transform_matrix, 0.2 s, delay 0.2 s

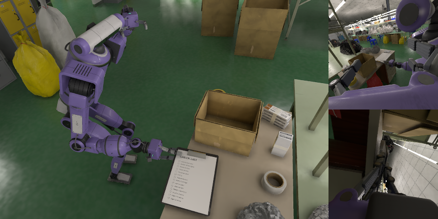R 575 -315 30, 99 -15 1, -1 -2 100, 3. L 273 210 490, 41 -91 -7, -91 -41 3, 128. Camera 673 -983 1017, -16 70 -69, 99 15 -7
right matrix: 0.149 -0.009 0.989 0.575 0.989 -0.016 -0.149 -0.315 0.017 1.000 0.006 0.030; gripper: 0.003
left matrix: 0.060 -0.911 0.409 0.273 -0.049 -0.412 -0.910 0.210 0.997 0.035 -0.069 0.490; gripper: 0.128

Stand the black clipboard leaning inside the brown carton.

right matrix: 0.148 -0.093 0.985 0.592 0.988 -0.039 -0.152 -0.319 0.053 0.995 0.086 0.134; gripper: 0.001
left matrix: 0.060 -0.910 0.409 0.273 -0.049 -0.412 -0.910 0.210 0.997 0.035 -0.069 0.490
